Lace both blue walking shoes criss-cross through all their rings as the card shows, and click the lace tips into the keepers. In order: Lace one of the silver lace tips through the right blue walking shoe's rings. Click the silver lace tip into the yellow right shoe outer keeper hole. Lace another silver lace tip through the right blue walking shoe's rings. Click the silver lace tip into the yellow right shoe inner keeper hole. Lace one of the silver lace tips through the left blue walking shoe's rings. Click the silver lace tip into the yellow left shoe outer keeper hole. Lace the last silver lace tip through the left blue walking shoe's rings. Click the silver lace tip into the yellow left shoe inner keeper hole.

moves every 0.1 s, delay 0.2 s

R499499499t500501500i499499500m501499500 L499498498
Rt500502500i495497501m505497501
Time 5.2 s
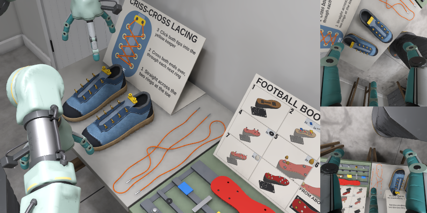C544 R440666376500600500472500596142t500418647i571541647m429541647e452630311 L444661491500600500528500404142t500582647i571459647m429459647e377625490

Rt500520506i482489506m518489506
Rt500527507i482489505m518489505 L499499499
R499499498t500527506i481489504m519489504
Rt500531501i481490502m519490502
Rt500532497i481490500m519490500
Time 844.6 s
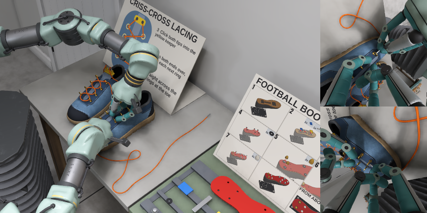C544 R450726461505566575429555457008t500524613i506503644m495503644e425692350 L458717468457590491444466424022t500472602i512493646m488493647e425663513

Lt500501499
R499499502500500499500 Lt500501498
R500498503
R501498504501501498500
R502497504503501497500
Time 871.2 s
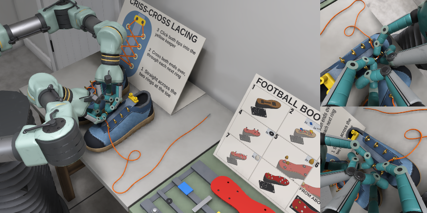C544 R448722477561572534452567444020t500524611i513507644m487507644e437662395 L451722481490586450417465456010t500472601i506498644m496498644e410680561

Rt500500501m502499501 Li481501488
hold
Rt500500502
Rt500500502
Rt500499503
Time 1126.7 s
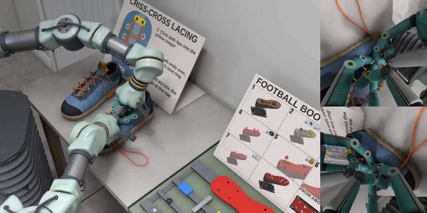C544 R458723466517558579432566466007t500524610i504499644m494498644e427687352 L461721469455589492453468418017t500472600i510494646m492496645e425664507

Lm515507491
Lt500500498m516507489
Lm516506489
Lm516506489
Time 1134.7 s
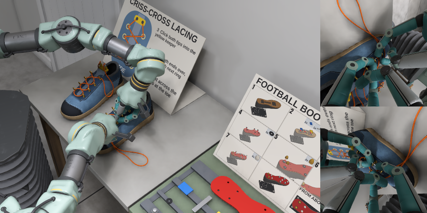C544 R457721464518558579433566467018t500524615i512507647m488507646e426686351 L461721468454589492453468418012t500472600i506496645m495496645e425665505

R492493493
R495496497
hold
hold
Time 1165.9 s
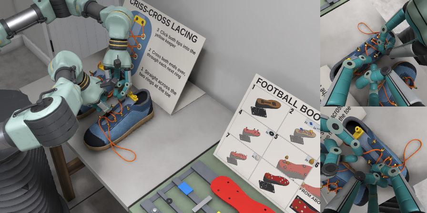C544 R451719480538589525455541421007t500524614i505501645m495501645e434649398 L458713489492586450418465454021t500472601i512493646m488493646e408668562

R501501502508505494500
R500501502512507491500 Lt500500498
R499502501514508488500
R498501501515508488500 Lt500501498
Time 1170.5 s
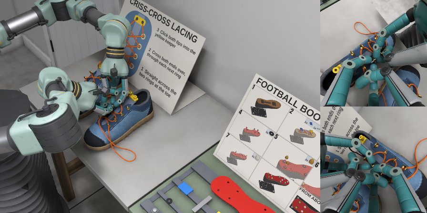C544 R453720483558572537455567440009t500524614i506503644m495503644e436654397 L456719486492586450418465454021t500472600i512493646m488493646e408672562

Lt500500501
Lt500500502i490506495m511506494
L498499498i486507491m515507490
Li484508489m516507489
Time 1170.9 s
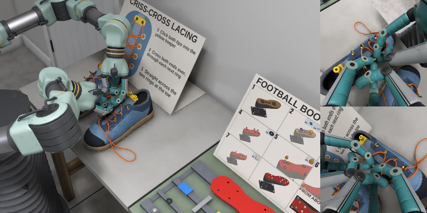C544 R453720483558572537455567440009t500524614i506503644m495504644e436654397 L456719486492586450418466454014t500472601i507496646m492496646e408672562

Li484506489m517506489
Ri493496498m505496498 Lt500500498i483505489m517504489
R500499500i490494497m508493497 Lm518503489
Rm509492496 Li482503488m519501488
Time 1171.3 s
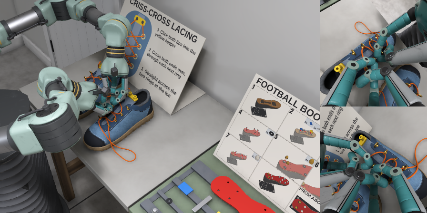C544 R452720483558572537455566440009t500524614i506504644m495504644e436653397 L456719487492586450418466454010t500472602i505499644m494499644e408672563

Rt500500497i488492493m511491494 Lm520500488
R501498501500500499500i487492490m514491490 Li482502488m520500488
Ri488493491m515493490
hold
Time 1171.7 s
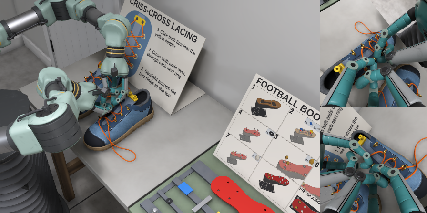C544 R452720482558573537455566440007t500524612i504501646m494501646e436654397 L456719487492586450418466454011t500472600i505497644m495497644e408672563

R501497500
hold
hold
L498500498
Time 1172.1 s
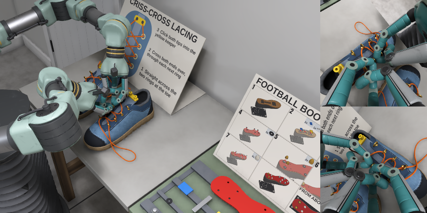C544 R452720483558573537455566440007t500524611i505501645m495500645e436653397 L456719486492586450418466454012t500472600i505496644m495495644e408672563

L498500499
hold
hold
hold
hold
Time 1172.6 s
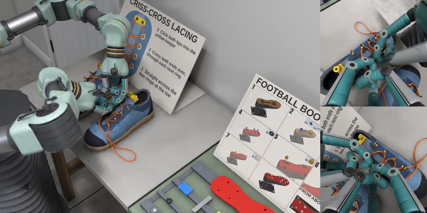C544 R452720483558573537455566440007t500524611i505501645m495500645e436653397 L456719487492586450418466454012t500472600i505496644m495495644e408672563

Ri509505502m491505502
Ri508505500m492505500
Ri508504500
Rt500500501i508503501m494503501
Rt500500502i502502502m499502502
Ri500501501m501502501
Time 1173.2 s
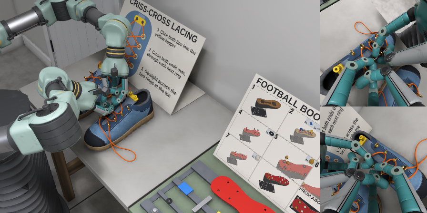C544 R453720483558572537456567440016t500524611i511505645m488504645e436653397 L456719486492586450418466454012t500472600i505496644m495495644e408672563

Rt500499502i498500500
Ri498500500
Rt500500501
Rm501500500
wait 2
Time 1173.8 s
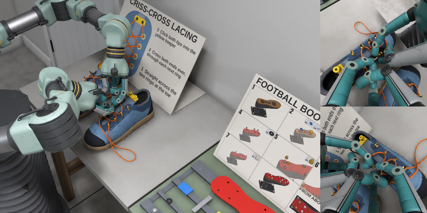C544 R453720483558572537456567440019t500524614i512507647m487507647e436653397 L456719486492586450418466454012t500472600i505496644m495495644e408672563

hold
R495496497 L499498499501500499500
R491493494 L499498499502500498500
R485489490 L500496499505499493500
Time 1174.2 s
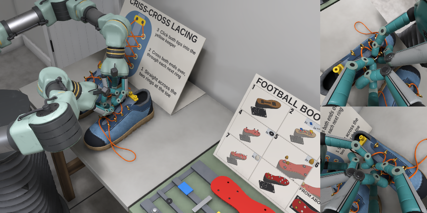C544 R453720483558572537456567440018t500524614i512507647m488507647e436653397 L456719486492586450418466454012t500472600i505496644m495495644e408672563

R482487488 L500495500509498488500
R483488489 L499494500512497483500
R487491492 L498494499514496481500
R493494495 L498494498514496480500
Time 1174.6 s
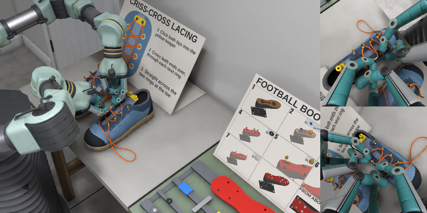C544 R448717480559572537456567440018t500524614i512507647m488507647e435651396 L456719487500590456416476451012t500472600i505496644m495496644e407670563

L498494498514496481500
L498494498513497483500
R499499499 L497495499511497486500
L498496499507498490500
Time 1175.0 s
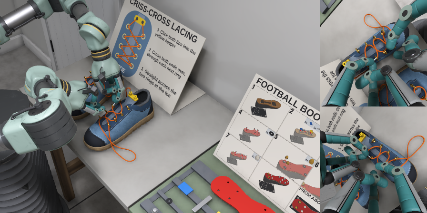C544 R446715478559572537456567440018t500524614i512507647m488507647e434649395 L457717487522593471416503446012t500472600i505496644m495496644e405663563

hold
hold
hold
hold
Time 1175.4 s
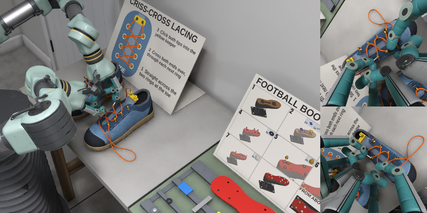C544 R446715478558572537456567440018t500524614i512507647m488507647e434649395 L457717487533592479418516445012t500472600i505496644m495496644e405659562

L497499500502498497500
L495499502504496493500
L493499504507493489500
L493499505507491487500
L493498506505490488500
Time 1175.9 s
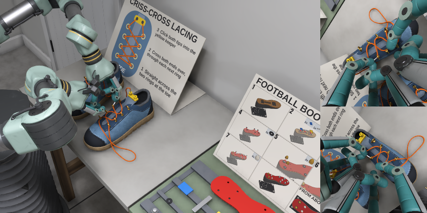C544 R446715478558572537455567440018t500524614i512507647m488507647e434649395 L456717487536591481420520443012t500472600i505496644m495496644e405658562

L493497507501490490500
L494495507498491493500
L495494507497492495500
hold
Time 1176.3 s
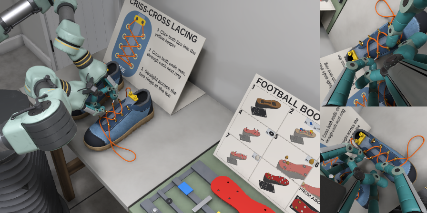C544 R446715478558572537456567440018t500524614i512507647m488507647e434649395 L455717490548587490429532438012t500472600i505496644m495496644e404655561

L498496502
hold
hold
hold
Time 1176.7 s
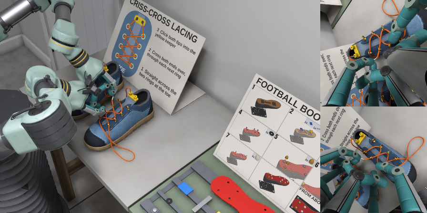C544 R446715478558572537456567440018t500524614i512507647m488507647e434649395 L454715492554584492436534431012t500472600i505496644m495496644e403655563

hold
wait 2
R496499497 L498494497499500501500
R493499495 L499490496498500503500
R493498495 L501489495496501508500
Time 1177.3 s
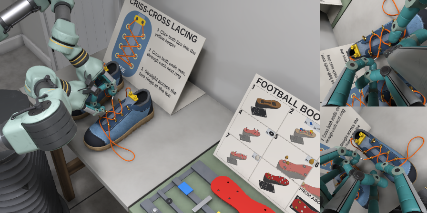C544 R446715478558572537456567440018t500524614i512507647m488507647e434649395 L454715492553584492436534431012t500472600i505496644m495496644e403655563

R495498496 L504491495493503513500
L507494496490504518500
L508496496489505520500
L509497496488505520500
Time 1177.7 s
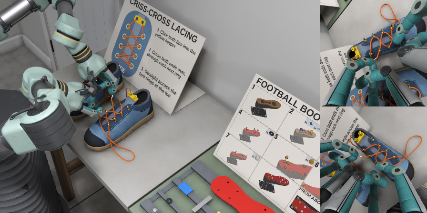C544 R444715477559572537456567440018t500524614i512507647m488507647e433648394 L454713491547587488433527431012t500472600i505496644m495496644e402655563

L509497495488505520500
L509497495488505520500
L508497495488505520500
L508498495488505520500
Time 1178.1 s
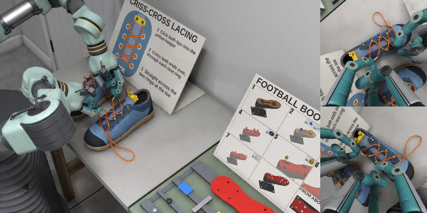C544 R444715477558572537456567440018t500524614i512507647m488507647e433648394 L457712489522594473425498433012t500472600i505496644m495496644e404659563

L508498495489505520500
R500499500 L507498496491504516500
R501498500500500502500 L505498497493503511500
R505494501500499505500 L502498498496502506500
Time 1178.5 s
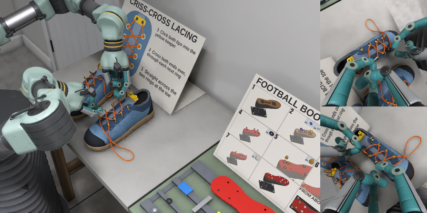C544 R444715477558572537456567440018t500524614i512507647m488507647e433648394 L459711487498592460425472440012t500472600i505496644m495496644e408663559

R509490501500499509500
R513487502500499512500
R515486503500499514500
R515485504501498515500
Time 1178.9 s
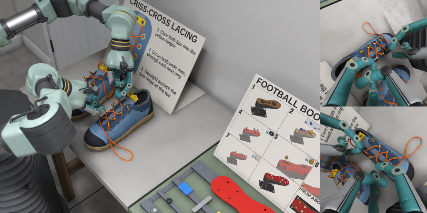C544 R446714478554576537452563440018t500524614i512507647m488507647e433649392 L460711487490589456426463443012t500472600i505496644m495496644e411664556

R516485504501498515500 L499499499
R516485503501498515500
R515485503500499514500
R513487503500499512500
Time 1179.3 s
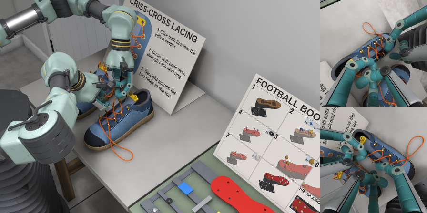C544 R452709479539584538443555439018t500524614i512507647m488507647e434651387 L460711487490589456426463443012t500472600i505496644m495496644e411664556

R510489503501499510500
R506493502501499507500
hold
R500498499500500501500
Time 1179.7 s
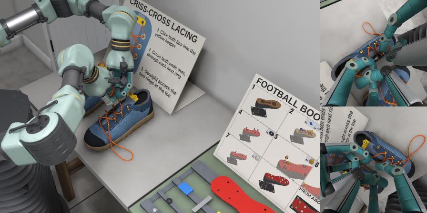C544 R455706480528588539437547438018t500524614i512507647m488507647e434652387 L460711487490589456426464443012t500472600i505496644m495496644e411664556

R499498499
hold
hold
hold
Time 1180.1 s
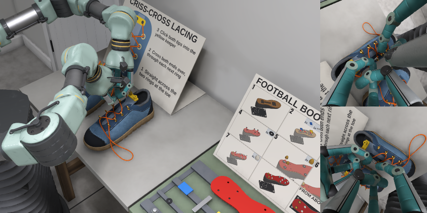C544 R456705480525589539435545438018t500524614i512507647m488507647e434652387 L460711487490589456426464443012t500472600i505496644m495496644e411664556

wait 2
R500502501502500497500
R500505502503500493500
R501509503506500489500e501506494
R501511503508499486500e502510493
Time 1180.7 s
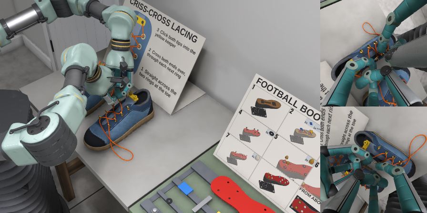C544 R456706480526588540436547439018t500524614i512507647m488507647e434652387 L460711487490589456426464443012t500472600i505496644m495496644e411664556

R501512504507499488500
R500511504505499492500
R500508503
R500505502501500498500
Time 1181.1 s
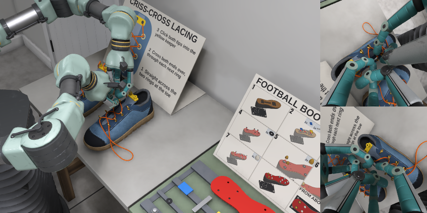C544 R457709482538580546444559442018t500524614i512507647m488507647e434654385 L460711487490589456426464443012t500472600i505496644m495496644e411664556

hold
hold
hold
R499499499
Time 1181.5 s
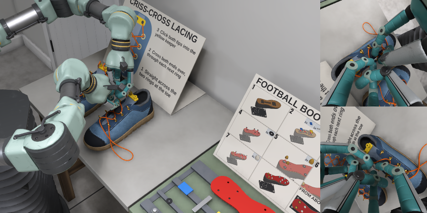C544 R458711483540579547446562443018t500524614i512507647m488507647e435657385 L460711487490589456426464443012t500472600i505496644m495496644e411664556

hold
hold
R499500499
hold
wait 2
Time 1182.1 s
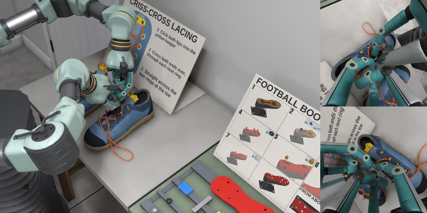C544 R458712483540579547446562443018t500524614i512507647m488507647e435657385 L460711487490589456426464443012t500472600i505496644m495496644e411664556

hold
hold
Ri490495496m509495496
hold
hold
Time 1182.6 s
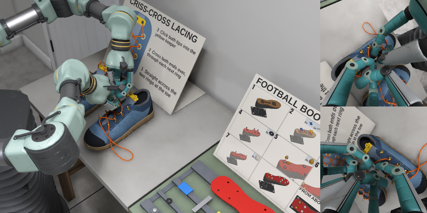C544 R458712482540579547445562443018t500524614i512507647m488507647e435657385 L460711487490589456426464443012t500472600i505496644m495496644e411664556

Ri492495496m509496496
Ri488494493m513494494
Rt500500499i486493491m514495493
Ri484494490m515495491
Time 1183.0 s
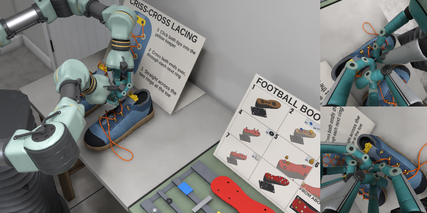C544 R458712482539579547445561443010t500524614i507503645m493503645e435657385 L460711487490589456426464443012t500472600i505496644m495496644e411664556

Ri483496489m517496489
R500498500i482498489m518498489
hold
hold
hold
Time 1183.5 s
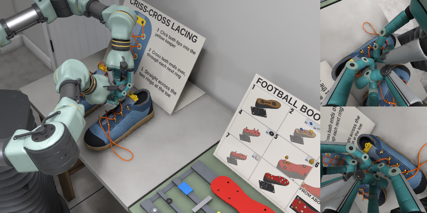C544 R458712482539579547445561443007t500524613i506501644m495501644e435657385 L460711487490589456426464443012t500472600i505496644m495496644e411664556

Lt500500501i507496501m493496501
Li509495501m491495501
Lt500500502i508496500m492496500
Li509495501m493496501
Li502500502m498500502
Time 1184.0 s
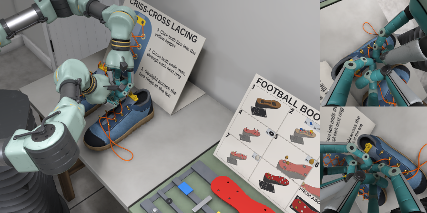C544 R458712482540579547445562443007t500524613i506501644m495501644e435657385 L460711487490589456426464443017t500472601i509493644m492493644e411664556

Lt500500498i499501502m501502502
Li497503501
Li497502500
hold
